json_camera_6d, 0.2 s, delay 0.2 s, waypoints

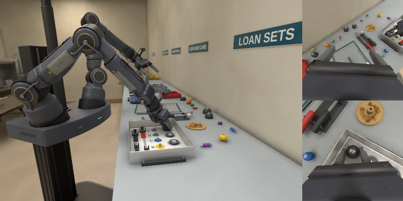R 78 128 898, 45 68 58, 68 16 -72, 43. L 9 -188 1199, 72 67 -19, -55 38 -75, 110. Base. Camera 366, -3 -97 -24
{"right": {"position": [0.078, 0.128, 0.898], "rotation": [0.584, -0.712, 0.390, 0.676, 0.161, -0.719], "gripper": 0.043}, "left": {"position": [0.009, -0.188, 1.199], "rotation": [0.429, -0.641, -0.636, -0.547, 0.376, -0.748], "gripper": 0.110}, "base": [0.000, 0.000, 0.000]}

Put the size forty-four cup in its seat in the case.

{"right": {"position": [0.078, 0.135, 0.899], "rotation": [0.579, -0.714, 0.393, 0.680, 0.158, -0.716], "gripper": 0.033}, "left": {"position": [0.009, -0.188, 1.198], "rotation": [0.428, -0.641, -0.637, -0.547, 0.377, -0.747], "gripper": 0.110}, "base": [0.000, 0.000, 0.000]}
